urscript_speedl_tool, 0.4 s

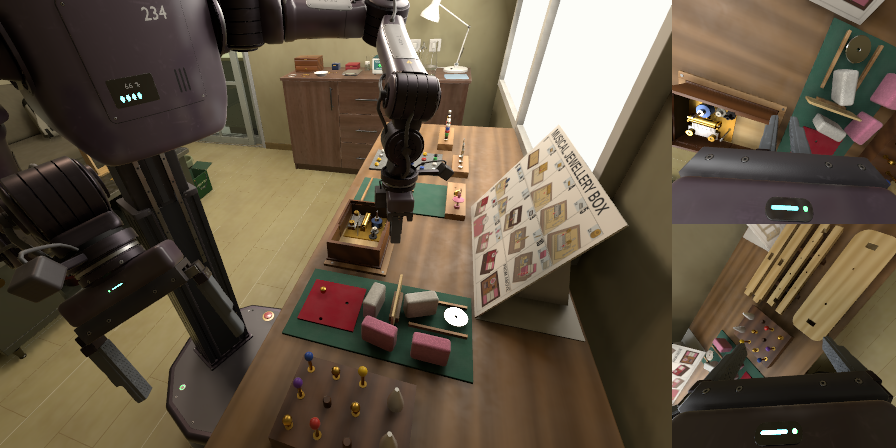R -184 320 199, 47 82 -32, -85 32 -43, 110. L 105 427 537, 0 100 0, -5 0 -100, 16. Base. Camera 550, -3 59 81, 100 5 0

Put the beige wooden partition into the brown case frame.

speedl(in_tool([0.000, 0.000, 0.000, 0.00, 0.00, 0.00]), a=5) # right
rq_move(0) # right
speedl(in_tool([0.003, 0.087, 0.000, -0.01, 0.01, -1.40]), a=5) # left
rq_move(219) # left
set_base([0.000, 0.000, 0.000])
